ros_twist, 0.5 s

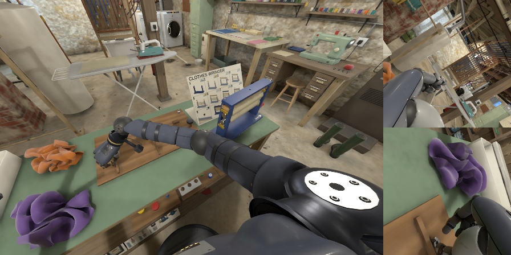R 550 167 48, 32 18 -93, -48 88 0, 7, tips 15 31 124, 16 63 125, 6 44 74, -10 40 66, -21 39 60. L 415 341 290, 67 -72 17, -73 -68 -3, 96, tips 15 12 123, 21 -106 124, 4 -106 125, -13 -107 122, -28 -104 102. Base. Head -26 46. Camera 123 -35 582, 63 -30 -72, -43 -90 0

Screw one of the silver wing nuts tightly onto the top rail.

right_twist: {linear: {x: 0.000, y: -0.001, z: -0.035}, angular: {x: 0.00, y: 0.00, z: 0.02}}
right_gripper: {position: 0.000}
right_thumb: {thumb_x: 0.000, thumb_y: 0.005, thumb_z: 0.000}
right_index: {index_x: 0.003, index_y: -0.015, index_z: 0.000}
right_middle: {middle_x: 0.000, middle_y: 0.000, middle_z: 0.000}
right_ring: {ring_x: 0.000, ring_y: 0.000, ring_z: 0.000}
right_little: {little_x: 0.000, little_y: 0.000, little_z: 0.000}
left_twist: {linear: {x: 0.000, y: 0.000, z: 0.000}, angular: {x: 0.00, y: 0.00, z: 0.00}}
left_gripper: {position: 0.096}
left_thumb: {thumb_x: 0.000, thumb_y: 0.000, thumb_z: 0.000}
left_index: {index_x: 0.000, index_y: 0.000, index_z: 0.000}
left_middle: {middle_x: 0.000, middle_y: 0.000, middle_z: 0.000}
left_ring: {ring_x: 0.000, ring_y: 0.000, ring_z: 0.000}
left_little: {little_x: 0.000, little_y: 0.000, little_z: 0.000}
cmd_vel: {linear: {x: 0.000, y: 0.000}, angular: {z: 0.000}}
head: {pan: 0.00, tilt: 0.00}
